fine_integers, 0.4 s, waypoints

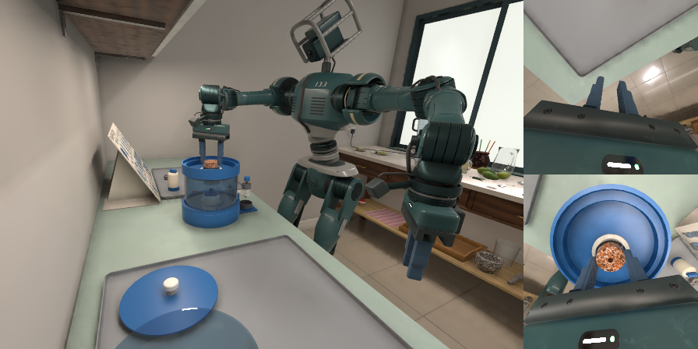R 545 -11 203, -1 0 -100, 67 -74 0, 47. L 482 614 152, 0 0 -100, -82 -57 0, 25. Base. Camera 920 743 407, -59 -75 -28, -79 60 6
54480,-1081,20289,29300,11294,-126,4740,48223,61398,15216,-27786,14617,-23,2528,0,0,0

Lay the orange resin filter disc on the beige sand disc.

54475,-1064,19702,29291,11290,-122,3796,48216,61411,15211,-27787,14616,-25,2528,-2,0,1
